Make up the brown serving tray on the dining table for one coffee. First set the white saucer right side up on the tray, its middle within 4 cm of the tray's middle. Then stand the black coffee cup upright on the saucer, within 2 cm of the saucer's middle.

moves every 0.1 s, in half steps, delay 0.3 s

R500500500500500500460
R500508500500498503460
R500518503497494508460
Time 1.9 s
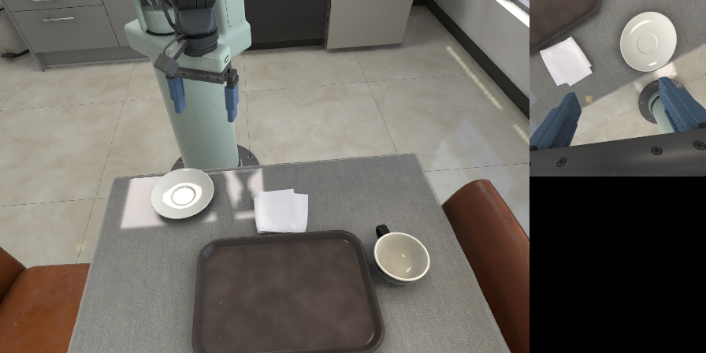C550 R468612384494600492403496526094e463563410

R502536506495490515460
R502558509494484527460
R503576513496480535460
R504588517498476544460
R504594517501474547464
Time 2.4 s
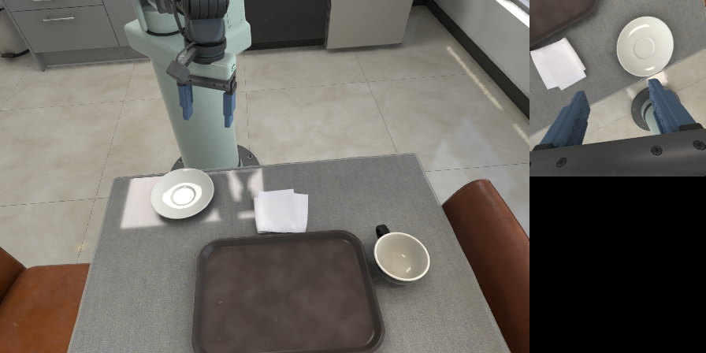C550 R469622385479597487403482516058e469571414

R503594516502474548500
R502594514504476550500
R499594514505478549500
R492586509507480544500
R487576506507484539500
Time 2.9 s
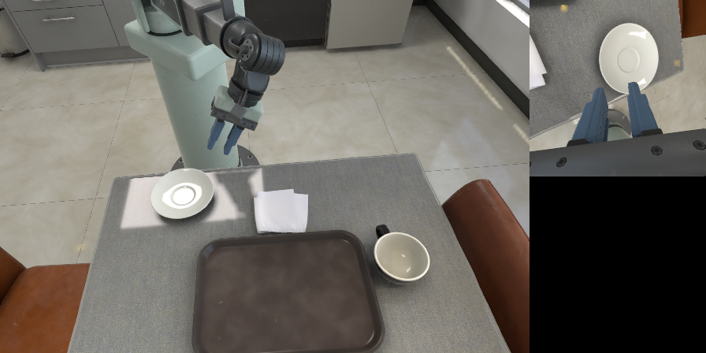C550 R469645389445581480417444496018e488601422

R486554502507490529500
R489536499504494520500
R494518500504496510500
hold
R498502501500500500500
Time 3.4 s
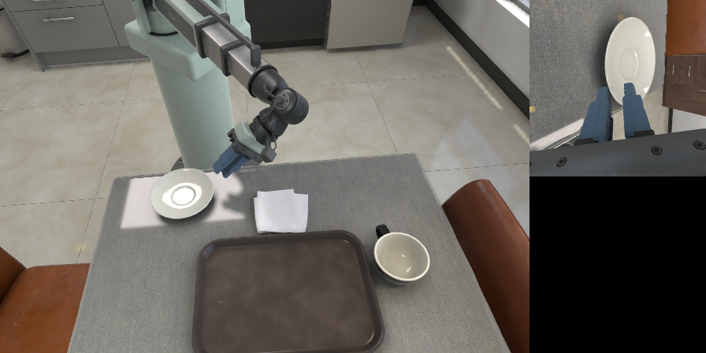C550 R466664390424560476443420482017e496626425

hold
R500500500
R497504497
R492512497
R485522495
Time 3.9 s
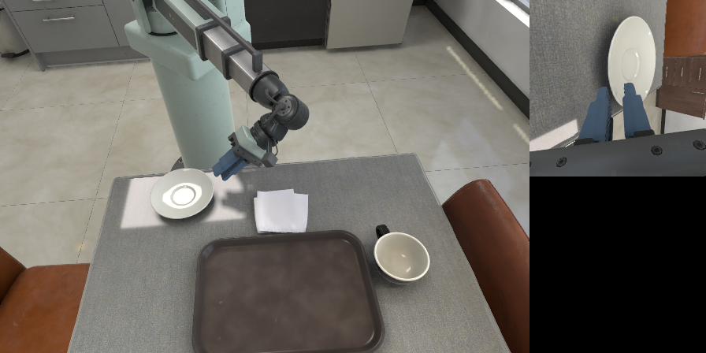C550 R466664391424560476443420482017e496628425

R478532493
R474530491
R474520491
R479510494
R486504496
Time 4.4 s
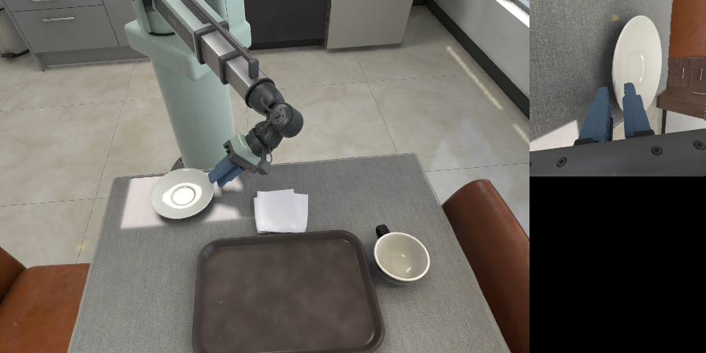C550 R461671389424560476443420482017e492633424

hold
R499500498
R500500500500498500482
hold
hold
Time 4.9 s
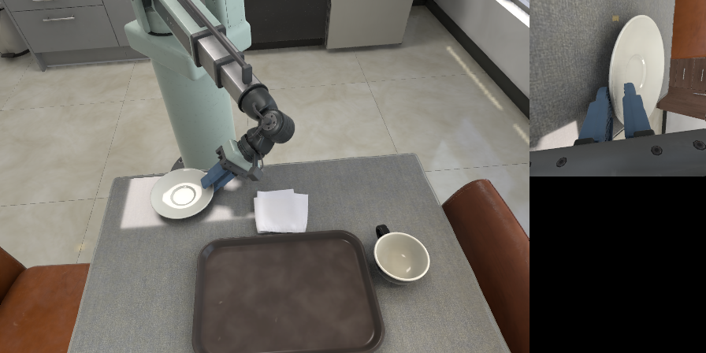C550 R458672388424560476443420482017e489634423

hold
hold
hold
hold
hold
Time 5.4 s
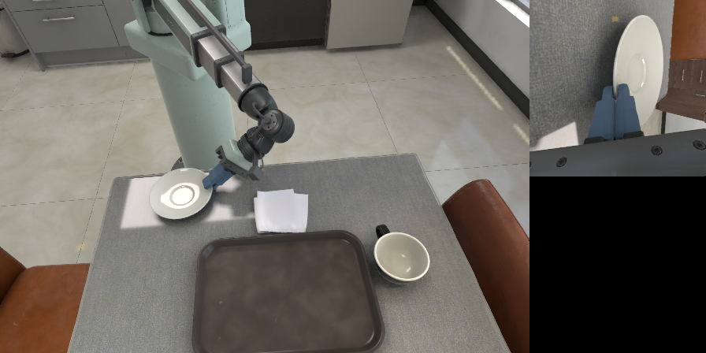C550 R458672388423559475444419481005e489634423

R500500500500500497512
hold
hold
hold
hold
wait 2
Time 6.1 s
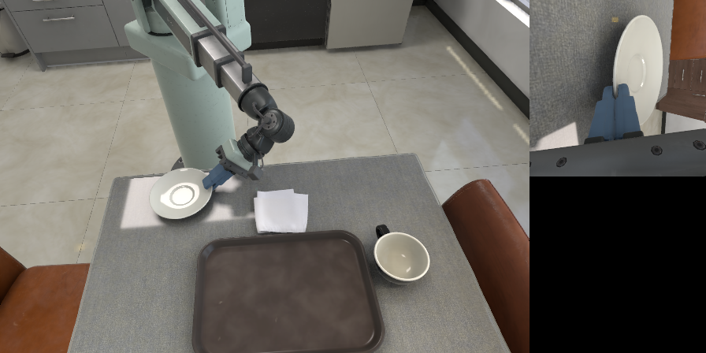C550 R458672388424560475443420481012e489634423

hold
R504498502
R510496502
R517494504
R522490507496502498500
R526486509488508495500
